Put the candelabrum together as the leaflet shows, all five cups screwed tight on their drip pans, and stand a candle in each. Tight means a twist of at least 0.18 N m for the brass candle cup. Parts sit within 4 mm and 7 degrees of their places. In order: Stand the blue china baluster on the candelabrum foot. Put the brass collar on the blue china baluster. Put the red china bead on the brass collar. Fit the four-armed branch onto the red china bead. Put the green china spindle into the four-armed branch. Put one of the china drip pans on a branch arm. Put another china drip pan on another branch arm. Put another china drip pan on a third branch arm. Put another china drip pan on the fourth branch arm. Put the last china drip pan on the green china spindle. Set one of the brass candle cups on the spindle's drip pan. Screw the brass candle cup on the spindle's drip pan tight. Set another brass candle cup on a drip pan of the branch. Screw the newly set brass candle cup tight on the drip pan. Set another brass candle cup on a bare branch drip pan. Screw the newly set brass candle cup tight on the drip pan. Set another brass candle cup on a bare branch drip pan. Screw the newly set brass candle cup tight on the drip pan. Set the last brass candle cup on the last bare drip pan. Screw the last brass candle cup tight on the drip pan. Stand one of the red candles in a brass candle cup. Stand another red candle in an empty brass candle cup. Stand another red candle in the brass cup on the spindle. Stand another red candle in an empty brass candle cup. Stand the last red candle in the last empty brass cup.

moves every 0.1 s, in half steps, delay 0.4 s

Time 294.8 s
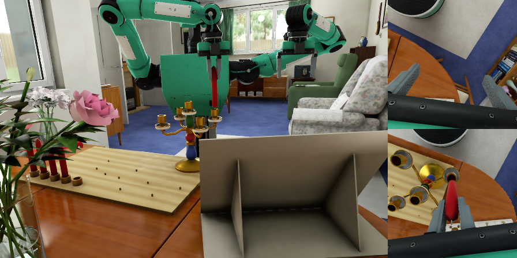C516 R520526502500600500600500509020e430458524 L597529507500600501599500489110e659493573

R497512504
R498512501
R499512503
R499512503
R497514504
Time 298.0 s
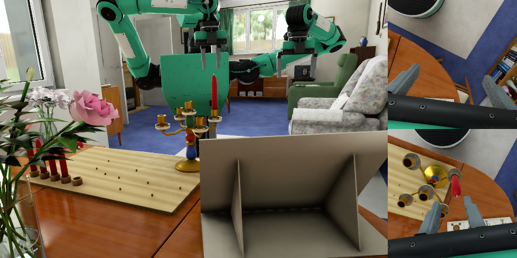C516 R516514503500600500600500510040e425455528 L597529508500600501599501489110e659493573

R402540478e423532512
R402540478498500501500e424534516
R400542479e426536519
R399540477e429538520
R401540476e433538523
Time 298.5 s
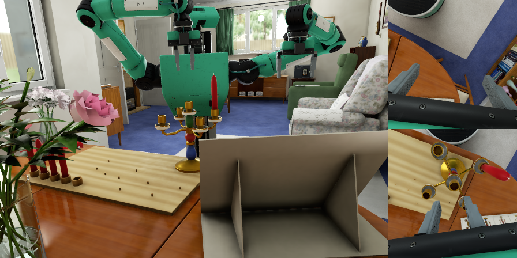C516 R494516497501600501600499510040e404460531 L597529507500600501599500489110e659493573

R402540478e436540525
R402542478e440540528
R400540479e443540529
R400540479e446540531
R402540478e451540531
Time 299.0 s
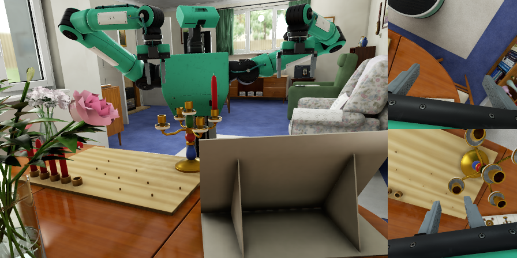C516 R465527490501600500600499510040e384470536 L597529507500600501599501489110e659494573

R401542476e455540531
R401540476e459538529
R402540478e463536529
R402540478e469534526
R402540478e471534527
